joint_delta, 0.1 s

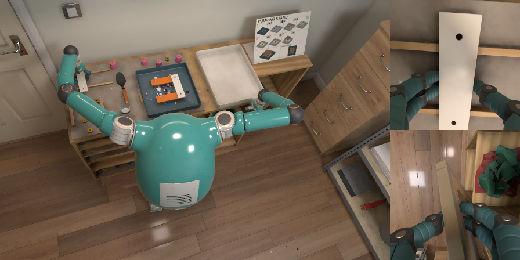R joints 107 118 -124 114 92 -51 -3, 302 -528 -14, 1 0 -100, 96 27 1, 9, tips 0 -13 144, 12 13 145, -12 12 146. L joints 84 74 -68 57 -85 82 -76, 574 505 37, 0 0 -100, 21 -98 0, 43, tips 0 32 146, 12 -28 147, -12 -28 147. Torso joints 423. Base. Camera -519 127 1476, 44 -17 -88, -12 -98 13

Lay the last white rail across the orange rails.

R500501501501498500502492t500519491i500481491m500486494 L500500500500500500500483t500475491i500516495m500516495 B500500500
